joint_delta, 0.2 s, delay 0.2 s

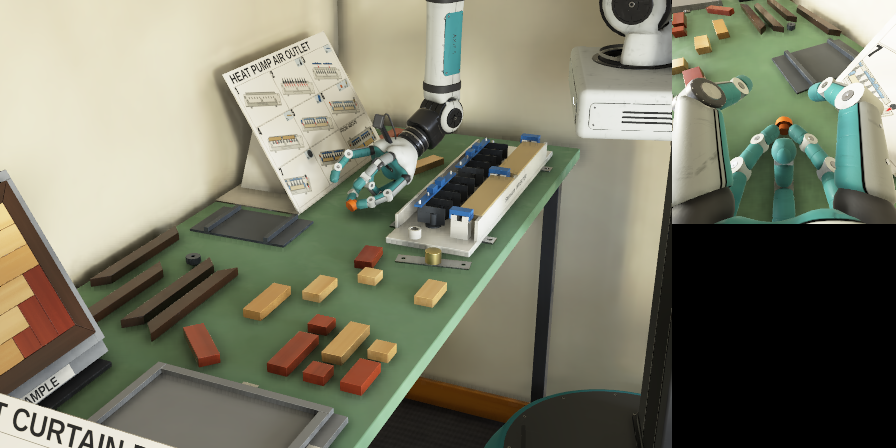R joints 20 58 121 110 61 -35, 550 43 35, 57 66 -49, 19 -68 -71, 52, tips 0 -68 147, 54 -18 147, 8 11 148, 13 -17 93, -13 -4 148. Torso joints 741. Base. Camera 259 1653 688, 19 -90 -40, -98 -19 -3

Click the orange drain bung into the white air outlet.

R499518488504502494485t500500500i500500500m494495496r500500500l506504496 B500500500
